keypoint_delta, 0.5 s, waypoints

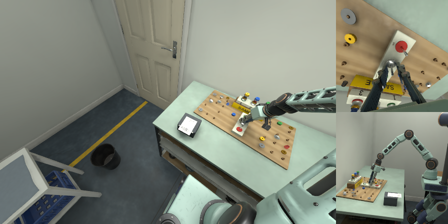R 503 606 412, 0 94 33, -100 0 1, 30. Base. Camera 672, 0 78 62, 100 0 0

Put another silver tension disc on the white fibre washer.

R499501500517499500486500500
